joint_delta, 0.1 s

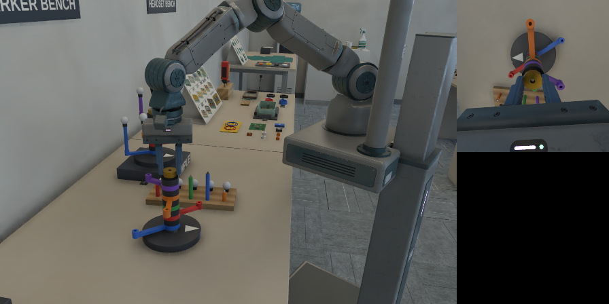R joints -53 55 34 73 -31 62 -44, 254 596 188, -1 -1 -100, 72 70 -1, 31. Torso joints 603. Base. Camera -361 1141 563, 58 -72 -37, -77 -63 3

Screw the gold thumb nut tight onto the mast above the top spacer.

R466486436497561484760490 B500500500
